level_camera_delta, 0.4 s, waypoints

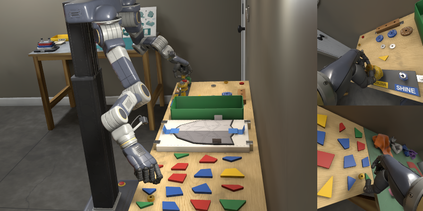R -92 702 1068, 0 100 0, 73 0 -69, 24, tips 16 20 106, 17 74 108, 6 44 74, -10 40 66, -22 39 60. L 80 656 1988, 0 100 0, -93 0 -36, 10, tips 18 -29 106, 18 -64 108, 6 -45 65, -10 -41 58, -22 -41 52. Base. Camera 775, -3 38 93, 100 8 0

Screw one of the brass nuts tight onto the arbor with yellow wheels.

R500500500500500500501t500500501i500500500m500500500l500500500 L494514516500499500496t500498499i500504498m500500500r500500501l500500500 B500500500
